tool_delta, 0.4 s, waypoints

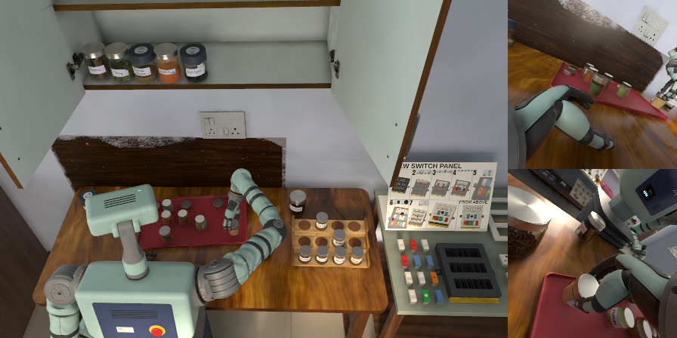R -142 1459 1067, 0 100 0, -54 1 -84, 41, tips 13 13 104, 18 66 105, 3 66 105. L -459 1518 924, 92 34 21, 22 0 -97, 66, tips 13 0 105, 18 -79 106, 3 -78 105. Base. Camera 2267, -3 73 69, 100 4 0

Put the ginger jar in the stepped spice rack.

R504497422499500569485t501513498i500491499m500495499 L500500500500500500501i500500500m500500500 B500500500
